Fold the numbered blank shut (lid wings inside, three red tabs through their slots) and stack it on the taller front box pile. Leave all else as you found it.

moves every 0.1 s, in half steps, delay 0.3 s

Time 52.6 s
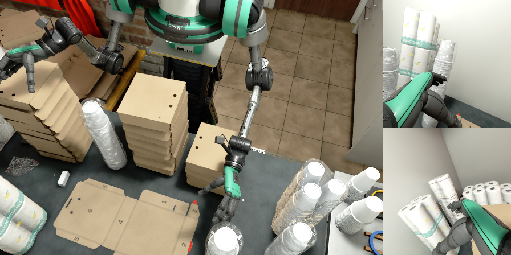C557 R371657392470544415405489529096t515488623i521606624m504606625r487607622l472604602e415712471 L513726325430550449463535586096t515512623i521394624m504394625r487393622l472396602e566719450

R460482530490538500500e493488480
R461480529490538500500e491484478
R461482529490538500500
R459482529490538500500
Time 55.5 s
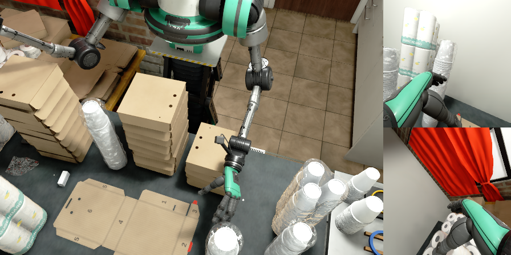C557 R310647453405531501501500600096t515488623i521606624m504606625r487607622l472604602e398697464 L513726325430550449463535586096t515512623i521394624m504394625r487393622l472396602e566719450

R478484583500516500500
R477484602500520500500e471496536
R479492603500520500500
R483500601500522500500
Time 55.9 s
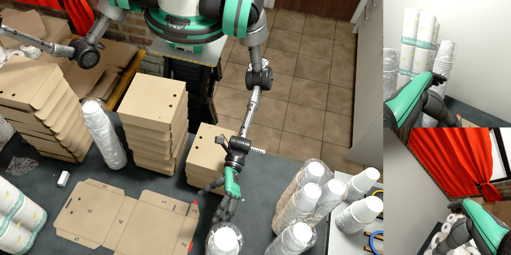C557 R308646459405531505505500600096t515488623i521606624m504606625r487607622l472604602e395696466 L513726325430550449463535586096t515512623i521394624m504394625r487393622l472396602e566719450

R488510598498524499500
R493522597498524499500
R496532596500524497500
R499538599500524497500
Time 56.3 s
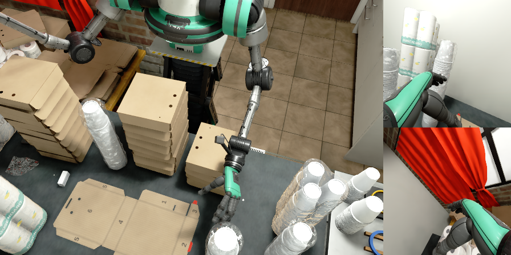C557 R304645481407531519521500598096t515488623i521606624m504606625r487607622l472604602e391696473 L513726325430550449463535586096t515512623i521394624m504394625r487393622l472396602e566719450

R499540599500526497500
R500540597500526497500e498514536
R500540597498526499500e497510538
R500542597497524498500
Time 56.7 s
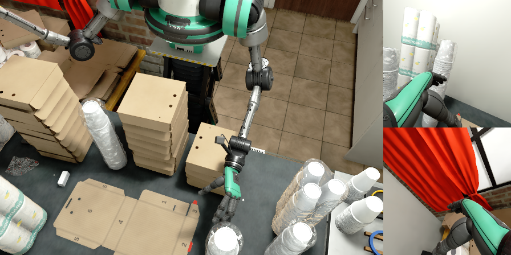C557 R303652503412533535537500593096t515488623i521606624m504606625r487607622l472604602e391700480 L513726325430550449463535586096t515512623i521394624m504394625r487393622l472396602e566719450

R500540597498524496500
R500542597500524497500
R499540596500526497500
R498542598498526496500
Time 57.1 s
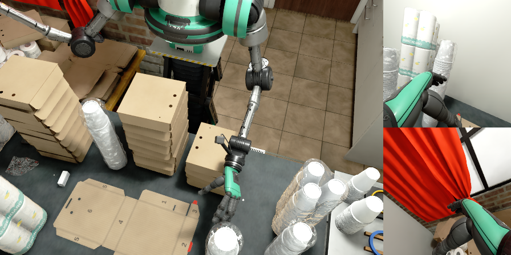C557 R303661524420535549553501585096t515488623i521606624m504606625r487607622l472604602e390701487 L513726325430550449463535586096t515512623i521394624m504394625r487393622l472396602e566719450

R499536589497522498500
R501522553498512499500
R500506517500504500500
hold
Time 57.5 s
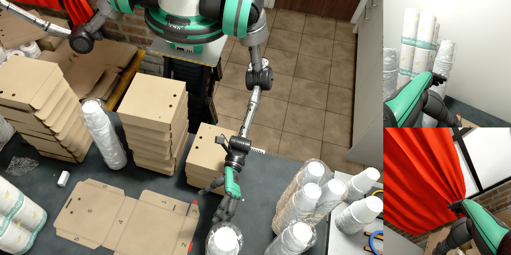C557 R303671545432537563568500574096t515488623i521606624m504606625r487607622l472604602e388700493 L513726325430550449463535586096t515512623i521394624m504394625r487393622l472396602e566719450

R502498497
hold
hold
R502488467500490500500 L497496515509496512500
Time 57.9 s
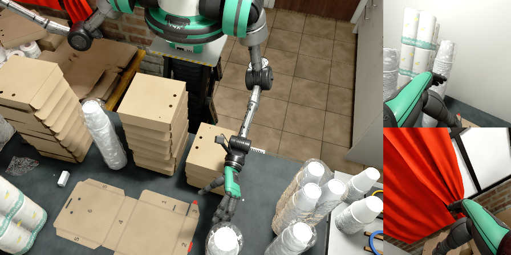C557 R303672550434537565570500571096t515488623i521606624m504606625r487607622l472604602e388700493 L513726325430550449463535586096t515512623i521394624m504394625r487393622l472396602e566719450

R506476435502480501500e518518486 L494492525519492521500
R509470420500474503500 L492492531524488525500
R509470420500474503500 L493494530524488525500e466512532
R508470419500474503500 L492494531523490527500e483506527
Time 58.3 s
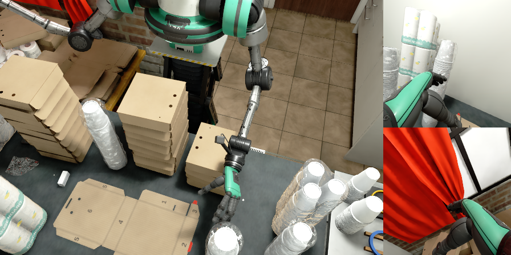C557 R303671545431537562567500575096t515488623i521606624m504606625r487607622l472604602e390702492 L512726327428549450460529587096t515512623i521394624m504394625r487393622l472396602e563721453

R506472420502474501500 L492492531521490525500e491502523
R508472422502474501500 L492492531521490525500e493502522
R508470422500474503500 L492490531523490527500e496502519
R506472420500474503500 L492494531524490525500e500502517
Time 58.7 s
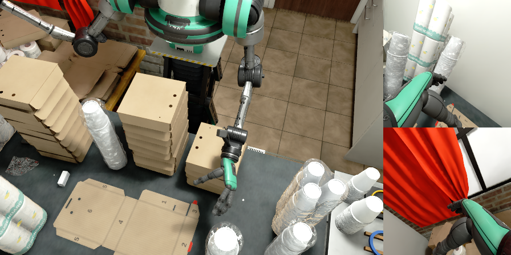C557 R305664527420536548551501586096t515488623i521606624m504606625r487607622l472604602e394705487 L510724334424543452449506586096t515512623i521394624m504394625r487393622l472396602e557723459

R505470422502474504500 L492494531524490525500e503500517
R505470422502474504500 L492492531524490525500e504500515
R508470422502472501500 L492492531521490525500e507500515
R508472422502472501500 L492494531521488525500e508500513
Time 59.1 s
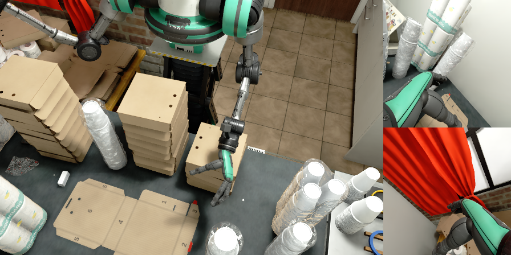C557 R306658510412534532534501594096t515488623i521606624m504606625r487607622l472604602e396705483 L509722340420536452443482580096t515512623i521394624m504394625r487393622l472396602e557723463

R505472422500474503500 L492494531524488525500e511498513
R505472422500474503500 L492492531524490525500e510496510
R505472426502476501500 L491492528519492524500e511496508
R504482454502484501500 L494496518514494515500e508498506
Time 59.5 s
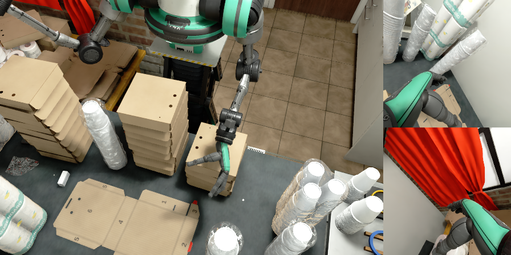C557 R308652493406532514515500599096t515488623i521606624m504606625r487607622l472604602e397705478 L507721347418528450442459571096t515512623i521394624m504394625r487393622l472396602e558723467

L498498506e504500501
hold
R499500502
hold
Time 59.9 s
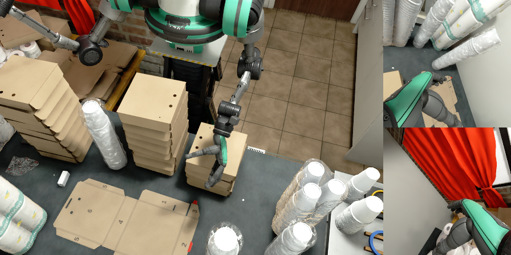C557 R309647480405531502502500600096t515488623i521606624m504606625r487607622l472604602e397703476 L505719352418523448446442561096t515512623i521394624m504394625r487393622l472396602e559722468

Lt517491502i501493497m500497500
Lt548461497i502480490m500484497r499493498l499498499
R500500500 Lt559431479i504471482m500471491r498479491l496494496
Lt538412459i505469476m500462482r497474486l492488490
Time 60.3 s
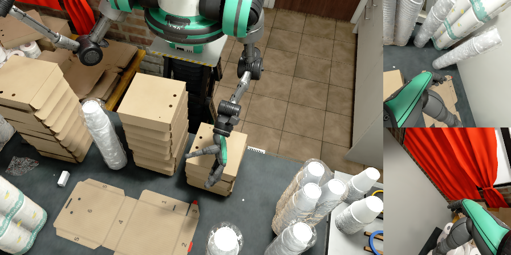C557 R308647480405531501501500600096t515488623i521606624m504606625r487607622l472604602e397703476 L505719352417523449446443561096t519511624i521393624m504393625r487393622l472396602e559722468

Lt499421455m500470481r496473481l491486487
Lt481450470l492487486
Lt481477486r498490491l495491490
Lt489491495i500497496m501498497r499495495
